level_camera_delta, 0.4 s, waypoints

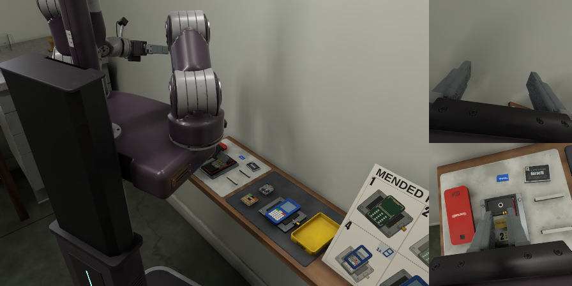R 22 781 1032, 47 80 39, 63 1 -78, 24. L -214 471 1281, 75 29 60, 66 -26 -70, 94. Base. Camera 821, 0 57 82, 100 0 0

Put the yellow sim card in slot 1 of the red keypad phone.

R504504498500501500490 L501500500500501500500 B500499500
